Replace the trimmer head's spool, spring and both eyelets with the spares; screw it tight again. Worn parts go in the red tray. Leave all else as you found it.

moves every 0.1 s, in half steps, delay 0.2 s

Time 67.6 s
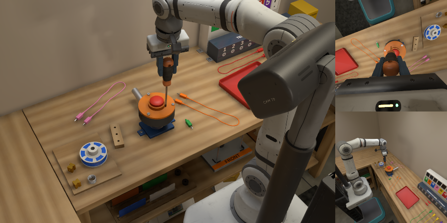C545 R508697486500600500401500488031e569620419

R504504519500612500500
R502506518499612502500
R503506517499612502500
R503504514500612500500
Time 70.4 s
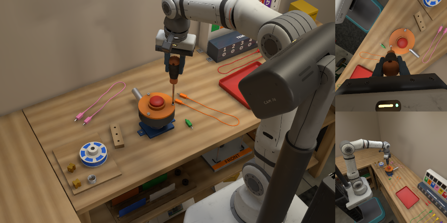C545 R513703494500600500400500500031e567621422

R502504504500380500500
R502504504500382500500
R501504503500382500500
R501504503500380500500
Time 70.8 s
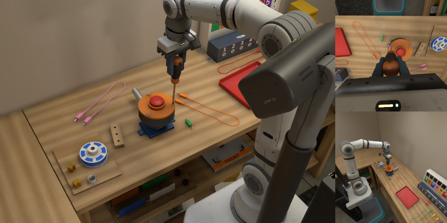C545 R514703494500600500435500424031e567621423

R499504504500380500500
R499504504500380500500
R498504503500380500500
R496504502500380500500
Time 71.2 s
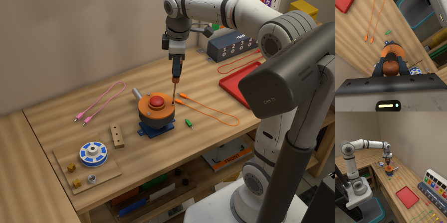C545 R515703495500600500516500401031e567621423

R495504504500382500500
R496504502498386499500
R494504501500396500500
R497504501500434500500
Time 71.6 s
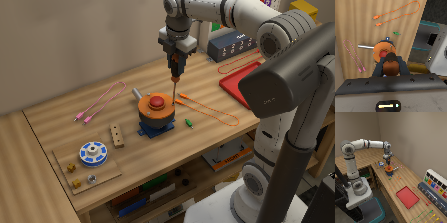C545 R514703496500600500586500448031e567621424

R498504499500474500500
hold
hold
R500498500
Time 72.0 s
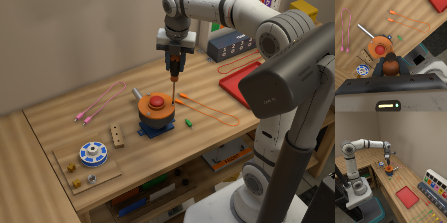C545 R514703496500600500599500485031e567621424

R499492502500508500500
R500490500499544502500
R504492498499584502500
R505496496500608500500
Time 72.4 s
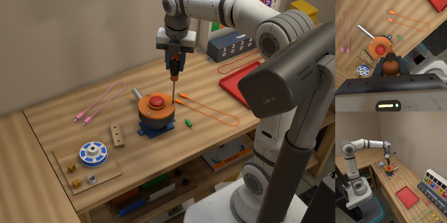C545 R513702496500600500596500473031e567621424

R502498497500616500500
R501498496500618500500
R501500496499618502500
R501500496499618502500
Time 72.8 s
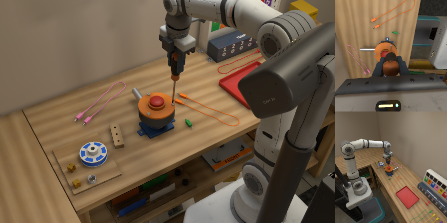C545 R514701496500600500545500411031e567621423

R501500496499618502500
R499498494500618500500
R498498496500618500500
R498498496499618502500
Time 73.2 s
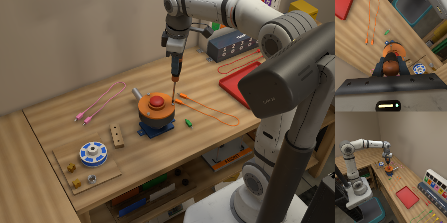C545 R514701495500600500461500408031e568621422

R497500498499618502500
R497500498499618502500
R496500499500618500500
R496498499500620500500
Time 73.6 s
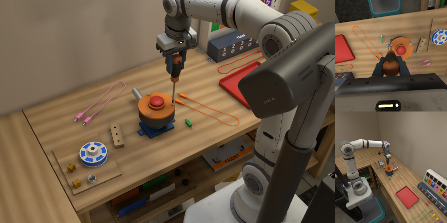C545 R513701494500600500405500470031e568621422

R494498501499620502500
R496500502499618502500
R498500503499618502500
R498500503500618500500
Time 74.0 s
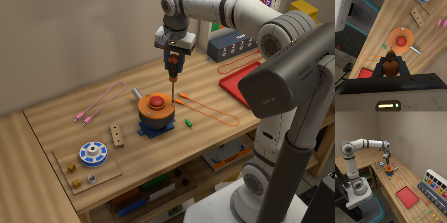C545 R512701494500600500416500554031e567621423

R498500503500618500500
R499502504500614500500
R499504504500604500500
R501508503500566500500
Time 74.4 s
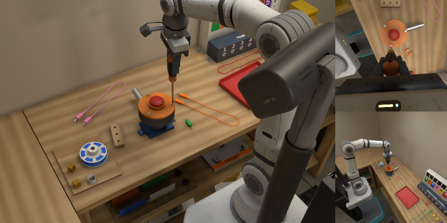C545 R512702495500600500485500599031e566621424

R500510500502518501500
R501508498502460501500
R501504496500414500500
R499504497500390500500
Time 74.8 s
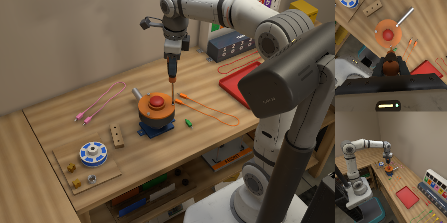C545 R512703495500600500502500600031e566621424

R501504496500382500500
R502504497500380500500
R502504497500380500500
R503504499500378500500
